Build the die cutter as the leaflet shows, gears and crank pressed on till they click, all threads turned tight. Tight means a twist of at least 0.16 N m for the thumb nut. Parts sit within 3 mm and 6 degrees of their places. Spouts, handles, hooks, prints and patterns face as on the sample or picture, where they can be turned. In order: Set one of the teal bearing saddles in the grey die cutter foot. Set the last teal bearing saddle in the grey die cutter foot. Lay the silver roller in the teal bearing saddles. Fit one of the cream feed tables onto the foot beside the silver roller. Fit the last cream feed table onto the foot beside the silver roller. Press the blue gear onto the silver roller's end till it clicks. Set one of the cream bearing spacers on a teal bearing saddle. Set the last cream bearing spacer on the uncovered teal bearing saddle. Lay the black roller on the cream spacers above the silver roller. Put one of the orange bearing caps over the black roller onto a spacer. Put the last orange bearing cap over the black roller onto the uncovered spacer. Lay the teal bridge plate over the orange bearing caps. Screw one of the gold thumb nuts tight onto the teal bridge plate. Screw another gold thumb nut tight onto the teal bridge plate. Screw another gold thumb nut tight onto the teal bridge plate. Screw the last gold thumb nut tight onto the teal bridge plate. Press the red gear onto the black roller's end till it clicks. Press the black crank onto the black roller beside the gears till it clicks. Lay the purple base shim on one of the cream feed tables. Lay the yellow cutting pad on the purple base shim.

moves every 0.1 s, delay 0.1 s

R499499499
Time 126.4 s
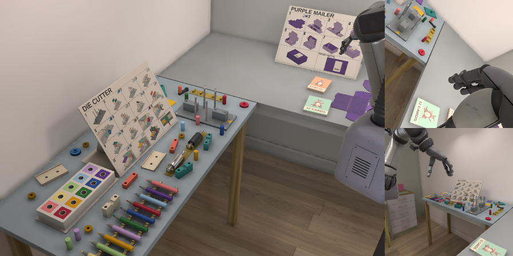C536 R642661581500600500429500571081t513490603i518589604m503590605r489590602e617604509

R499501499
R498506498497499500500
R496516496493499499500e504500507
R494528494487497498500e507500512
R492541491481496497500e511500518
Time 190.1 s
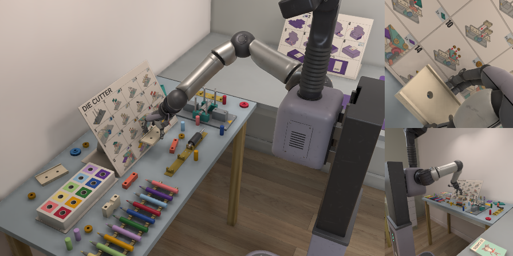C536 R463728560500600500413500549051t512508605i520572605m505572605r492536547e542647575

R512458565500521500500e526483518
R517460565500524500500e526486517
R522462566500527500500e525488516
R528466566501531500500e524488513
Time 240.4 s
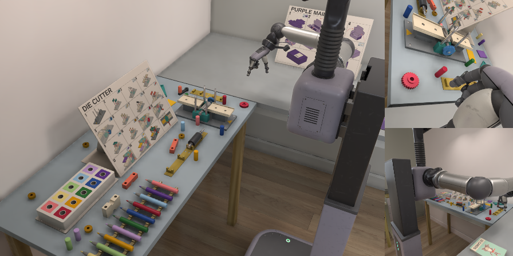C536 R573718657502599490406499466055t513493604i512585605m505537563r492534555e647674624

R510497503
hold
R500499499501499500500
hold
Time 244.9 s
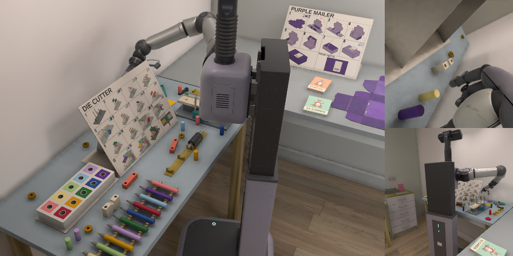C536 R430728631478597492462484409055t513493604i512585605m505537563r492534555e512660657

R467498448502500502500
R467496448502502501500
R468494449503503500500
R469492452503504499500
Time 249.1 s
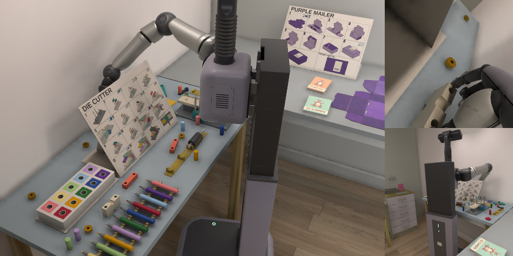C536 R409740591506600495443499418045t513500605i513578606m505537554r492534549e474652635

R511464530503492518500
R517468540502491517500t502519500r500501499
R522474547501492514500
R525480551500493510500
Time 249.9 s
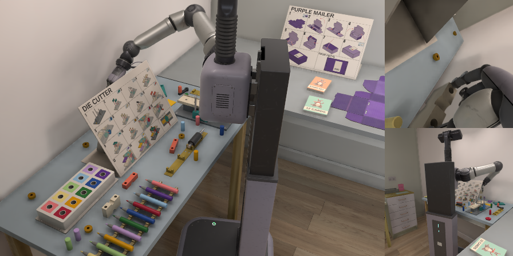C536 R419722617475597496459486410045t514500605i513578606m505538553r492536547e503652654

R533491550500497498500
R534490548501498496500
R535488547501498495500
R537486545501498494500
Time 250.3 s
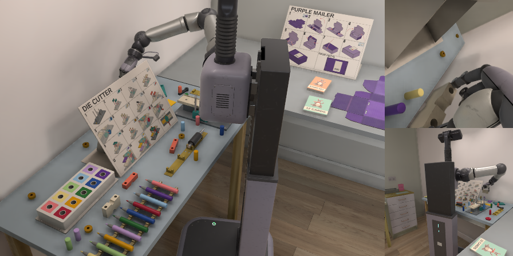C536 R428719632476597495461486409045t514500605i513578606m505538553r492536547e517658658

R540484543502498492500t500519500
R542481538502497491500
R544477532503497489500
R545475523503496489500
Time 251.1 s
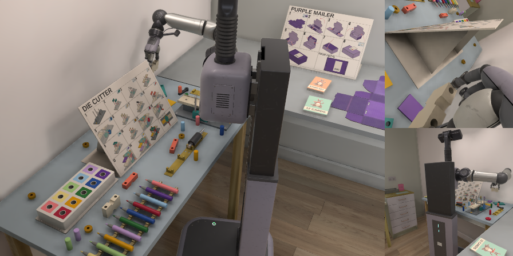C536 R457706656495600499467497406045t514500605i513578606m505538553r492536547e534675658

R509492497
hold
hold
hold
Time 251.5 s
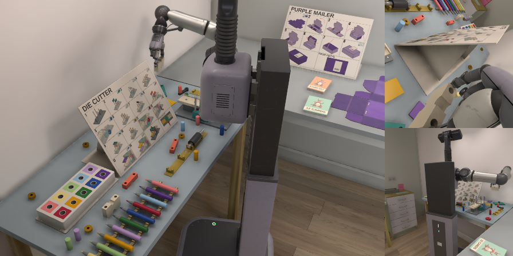C536 R462703655500600500469500405045t514500605i513578606m505538553r492536547e535676658

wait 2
R499500498
hold
R499500498t499519500
hold
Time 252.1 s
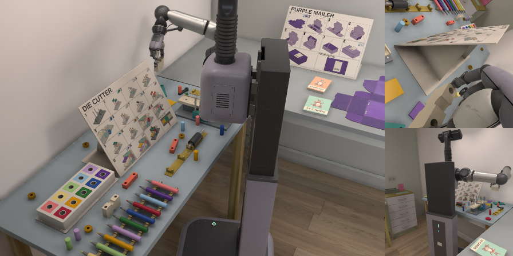C536 R462703655500600500469500405045t514500605i513578606m505538553r492536547e535676658

hold
B497501498
B490505493
B479510484
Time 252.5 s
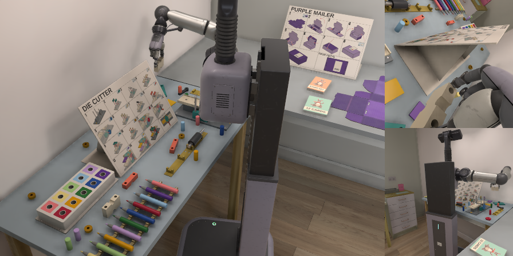C536 R462703655500600500469500405045t512500605i513578606m505538553r492536547e535676658

B467515475
R504497497500500501500 B457520468
B449525462
B443528457
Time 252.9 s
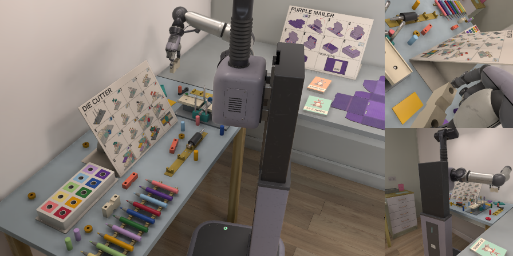C536 R484703651500600500462500407045t512500605i513578606m505538553r492536547e553676650

B440530453
B438530452
B439530453
Rt502519500 B442529456
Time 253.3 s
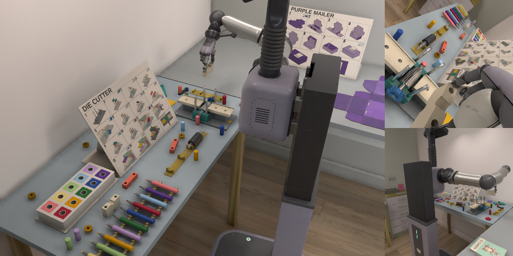C536 R521703641500600500450500413045t512500605i513578606m505538553r492536547e588676632

R499499499 B447526459
B454522465
B463518472
B474513480
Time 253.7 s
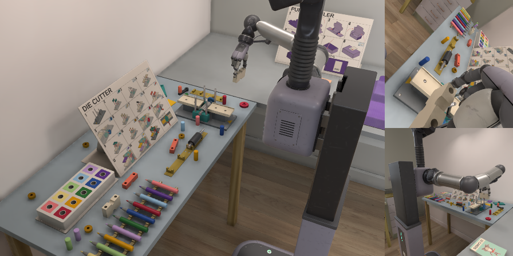C536 R551703629499600500441500419045t513500605i513578606m505538553r492536547e618676611

B485507488
hold
hold
hold
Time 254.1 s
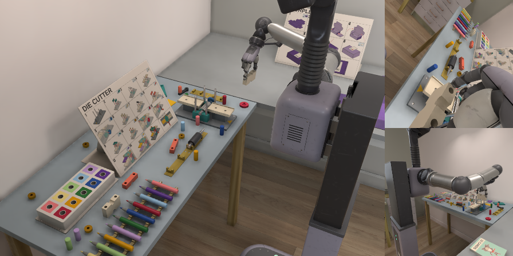C536 R558703625500600500438500421045t513500605i513578606m505538553r492536547e627675603

hold
hold
hold
hold
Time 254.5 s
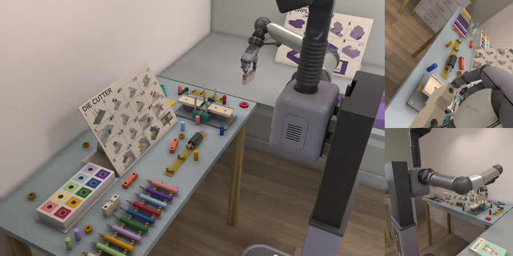C536 R557703625500600500439500421045t513500605i513578606m505538553r492536547e627676603

hold
R499490499
R498482499500501500500
R490476499500507500500
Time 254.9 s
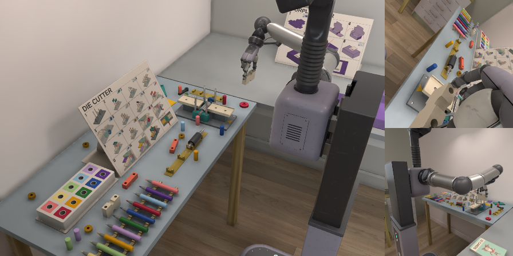C536 R557702626500600500439500421045t513500605i513578606m505538553r492536547e627675603

R482478499500514499500
R472486500499524499500
R466496500498531499500
R463503501498535499500
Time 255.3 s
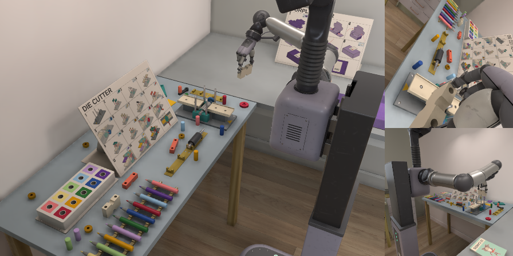C536 R553696626500600500429500430045t513500605i513578606m505538553r492536547e625672604

R464507500498536499500
R465508500498537499500
R466509500498537500500
R467510500498537500500
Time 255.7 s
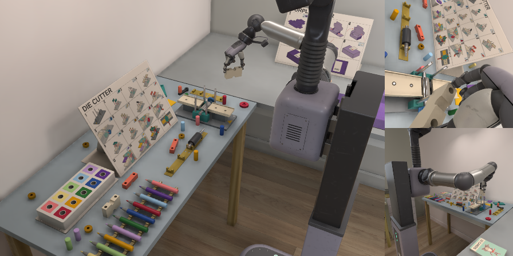C536 R540698626502600496405501469045t513500605i513578606m505538553r492536547e624671605

R467511500498537501500
R467512500498537501500
R466513500498536501500
R467513500498533501500
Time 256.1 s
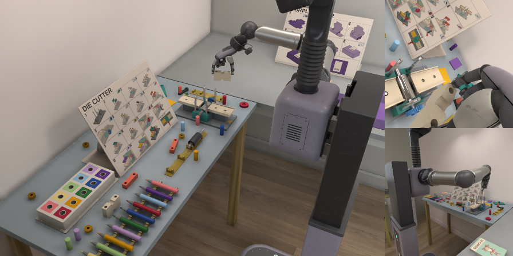C536 R529702626500600494401500511045t513500605i513578606m505538553r492536547e623668606

R470513500498529501500
R476511500499522501500
R483508499499516501500
R491505498
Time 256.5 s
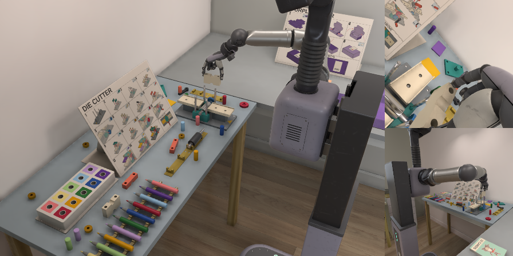C536 R519706626497600492409500542045t513500605i513578606m505538553r492536547e616661608

R496502498
hold
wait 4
R501499500500501500500
hold
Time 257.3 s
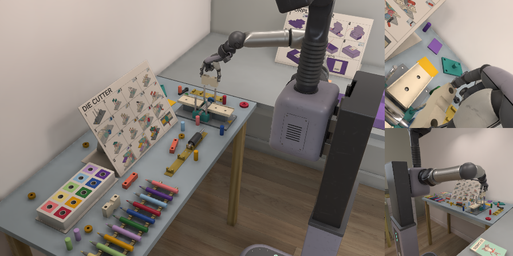C536 R517707626496600492411500546045t513500605i513578606m505538553r492536547e614659609

hold
hold
hold
R499500499501500500500
R500502500
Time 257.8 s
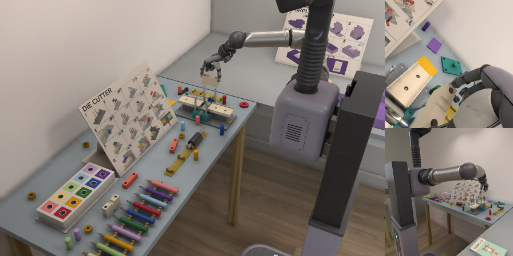C536 R518707626496600492412500547045t513500605i513578606m505538553r492536547e614659608

R500504499502499499500
R500506499
R500507499502500499500
R500507499
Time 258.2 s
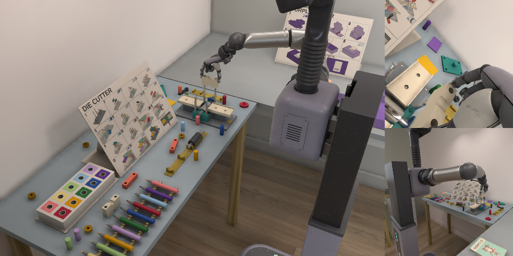C536 R518709627496600494411500546045t513500605i513578606m505538553r492536547e614659609

R500506499
R500506499
R500506499
R500507499
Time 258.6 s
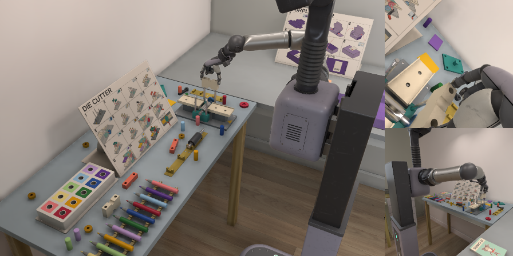C536 R518711627497600495412500547045t513500605i513578606m505538553r492536547e614659609

R500506499
R500506499
R500506499
R500506499
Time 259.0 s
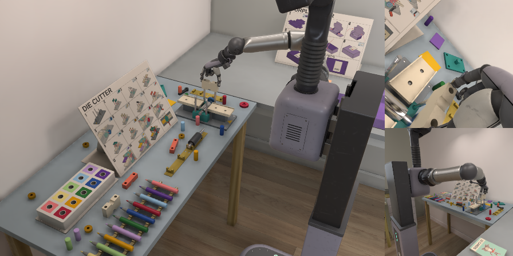C536 R518714627497600495412500547045t513500605i513578606m505538553r492536547e614659609

R500505499
hold
hold
hold
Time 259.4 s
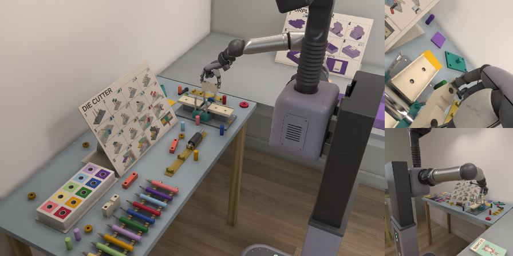C536 R518715627497600495412500547045t513500605i513578606m505538553r492536547e613659609

R499500499t500518500
R499502499499500500500
R500504500
R500505500498500501500t500517500i501483500
R500506500497500502500
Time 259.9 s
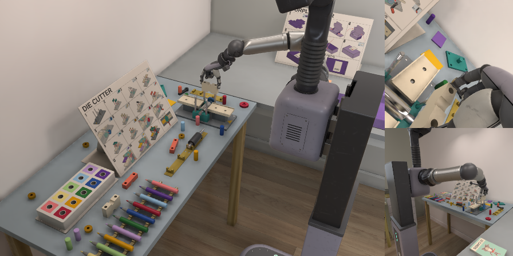C536 R518716627497600494412500547045t513500605i513578606m505538553r492536547e613659609

R500506499495500503500t500516500
R501506500494499503500i500484501
R501506500492499504500
R501506501491500505500
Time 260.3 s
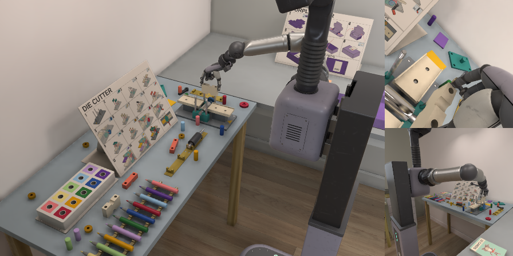C536 R518719627494599488412500547046t513500605i513578606m505538553r492536547e614660609

R501507500490500505500
R501507501490500505500
R501507501490500505500
R501506501490500506500
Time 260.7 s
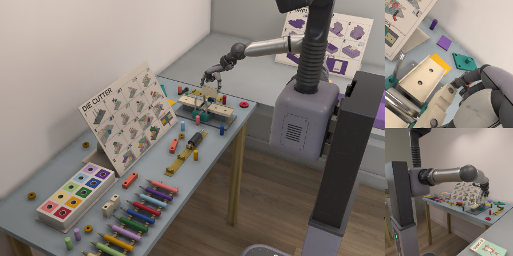C536 R518721627488597477411500546046t513500605i512578606m505538553r492536547e614662609

R501506501491500505500
R501505501492500505500
R500504500
R500502500
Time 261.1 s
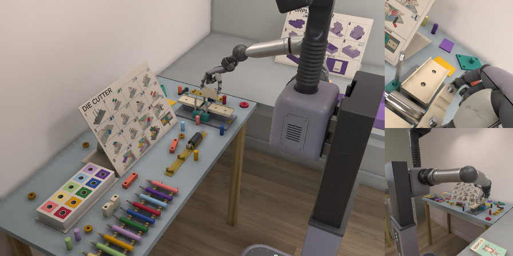C536 R518723627483593467411500546046t513500605i512578606m505538553r492536547e615663609

hold
hold
hold
R500507500
R500513500
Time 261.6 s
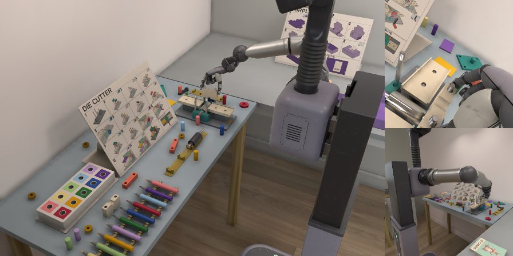C536 R518723627482592466411500546046t513500605i512578606m505538553r492536547e615663609

R501519500
R501519500
R501516500
R500511499
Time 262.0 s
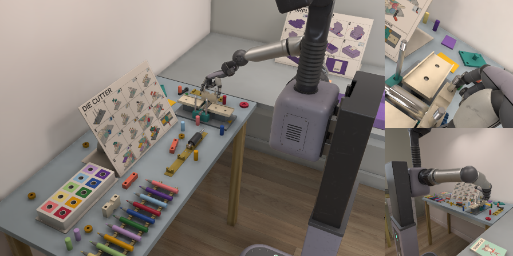C536 R518728627481592466411499546046t514500605i513578606m505538553r492536547e613663609

hold
R500510499499500499500
hold
hold
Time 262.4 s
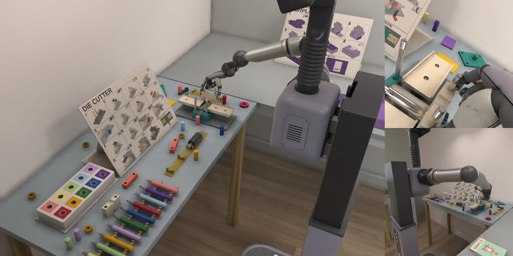C536 R518729627481592466411498546046t514499604i513578606m505538553r492536547e612663609

hold
R501506499
R501503499
R501500500
R501497500
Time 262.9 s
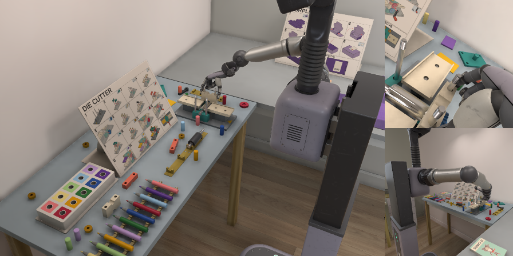C536 R518729627481592466411499546046t514500604i513578606m505538553r492536547e612663609

hold
R501498500
hold
hold
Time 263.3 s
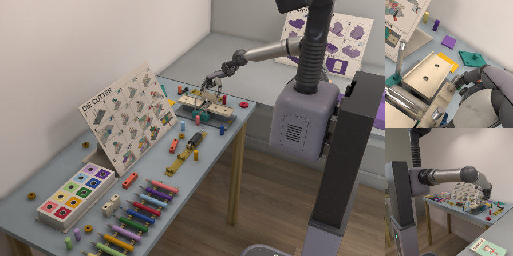C536 R518728627482592466411500546046t514500604i513578606m505538553r492536547e613663609

R501500500
R501502500
R501504500
R501506499
R500508499
R500507499
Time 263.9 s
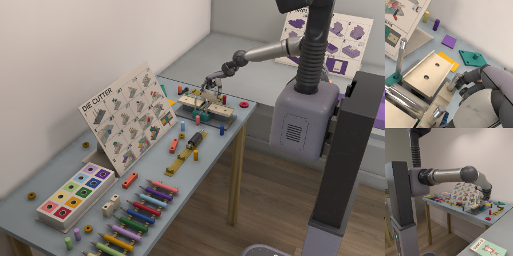C536 R518729627482592466411500546046t514500604i513578606m505538553r492536547e613663609

R500505499
hold
R500501499
hold
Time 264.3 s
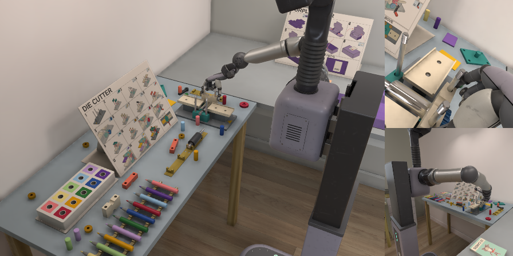C536 R518731627482592466411499546046t514500604i513578606m505538553r492536547e612663610

hold
Rt500508501i500492501
Rt500501500i500500501
Rt500499500i500501500
Rt500497500i500502500
Rt500496500i500503499
Rt500495500i500505499m500499502r500499502
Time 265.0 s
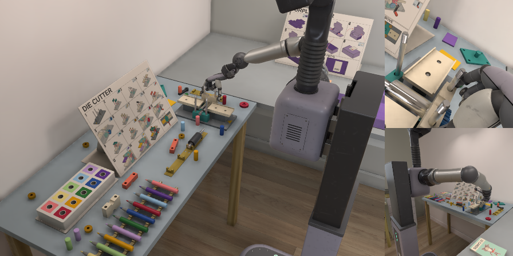C536 R518731627482592466411499546049t514498604i513581606m505538553r492536547e612663610

Rt499496500i500505499m500499505r500499504
Ri500502500m500499506r500499505
Rt499500500m500499506r500499505
Rm500500504r500499504
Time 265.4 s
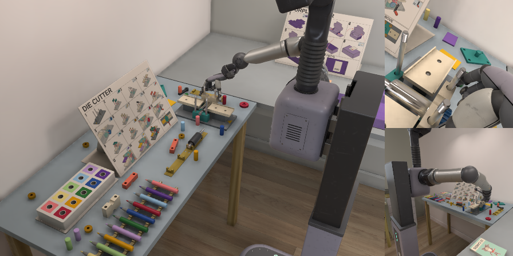C536 R518731627482592466411500546057t513492604i513586605m505537557r492535550e612663610

R500494499m500500503r500499503
R500485499r500500502
R500474499
R500464499
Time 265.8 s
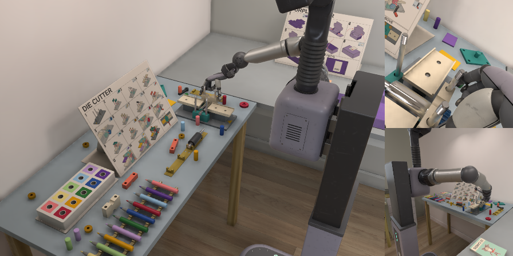C536 R518730627482592466411500546056t513492604i513586605m505536562r492534555e612663609

R498461493500499500500
R496463484500497500500
R491472468500492500500
R487481452500487500500
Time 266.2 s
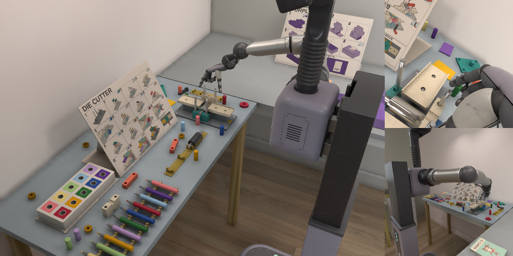C536 R517718626482592465411500545056t513492604i513586605m505536562r492534555e616663608

R483489437500481499500
R480493429500478500500
R479496425500475500500
R479497424500474500500e467482505
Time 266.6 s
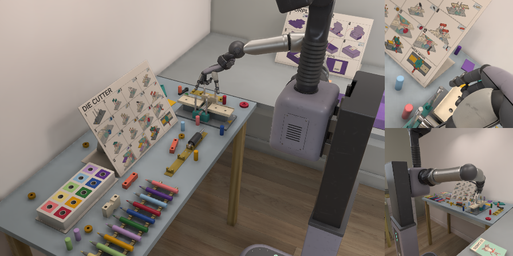C536 R513713608489592463404500529056t513492604i513586605m505536562r492534555e613659609

R480498423500472500500
R480499423500472500500
R479499423500471500500
R479499423500471500500
